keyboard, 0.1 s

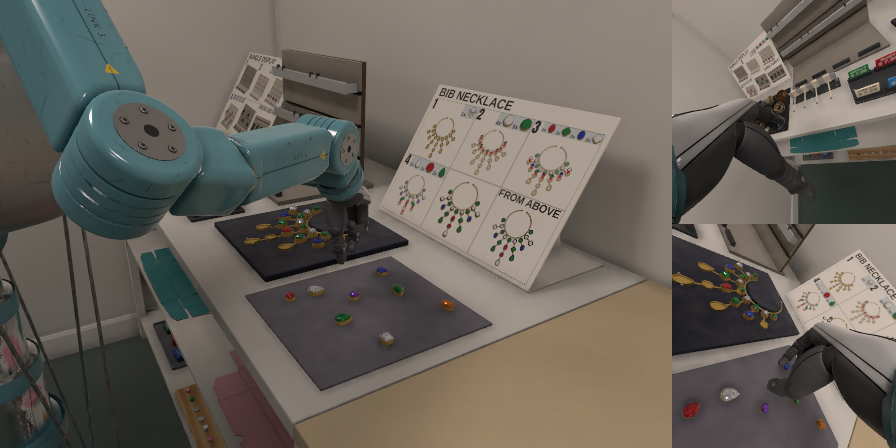R 18 353 736, 0 100 1, 44 0 90, 13, tips 15 27 124, 16 67 125, 6 43 74. L -602 179 1129, 0 100 0, -51 0 -86, 96, tips 15 12 123, 21 -106 124, 4 -106 125. Base. Camera 418, 0 39 92, 100 0 0

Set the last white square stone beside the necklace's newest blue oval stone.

R> d6 f1 s19 e4
